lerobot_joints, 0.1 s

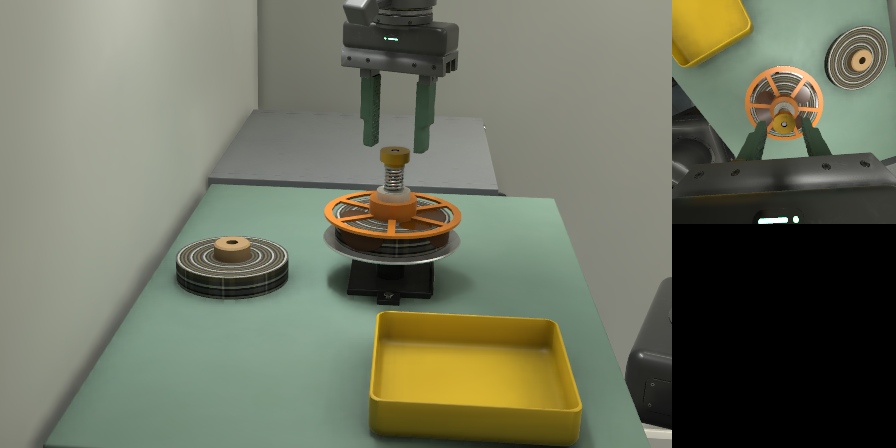R joints -39 17 90 0 73 128, 421 208 165, 0 0 -100, 100 0 0, 46. Torso joints 317. Camera 45 1160 441, 40 -85 -34, -90 -43 2
{"j1.pos": -38.8, "j2.pos": 17.4, "j3.pos": 89.7, "j4.pos": 0.2, "j5.pos": 72.7, "j6.pos": 128.5, "grip.pos": 42, "t1.pos": 317.1}

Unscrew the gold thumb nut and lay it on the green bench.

{"j1.pos": -38.8, "j2.pos": 18.4, "j3.pos": 91.3, "j4.pos": 0.1, "j5.pos": 70.0, "j6.pos": 128.7, "grip.pos": 42, "t1.pos": 317.1}
